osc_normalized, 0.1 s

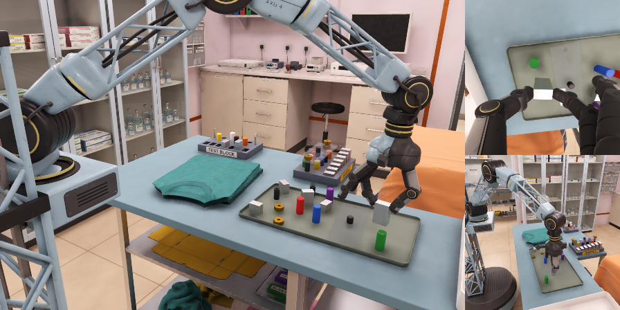R 522 -667 114, 1 3 -100, 19 98 4, 30, tips 0 -27 176, 30 97 175, 0 27 177, -30 99 175. Base. Camera -392 -756 537, 81 47 -34, 50 -86 0

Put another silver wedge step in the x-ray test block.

[0.096, 0.148, 0.021, -0.002, -0.001, -0.082, 0.80, 0.000, 0.000, 0.000, 0.000, 0.000, 0.000, 0.000, 0.000, 0.000, 0.000, 0.000, 0.000, 0.000, 0.000, 0.000]
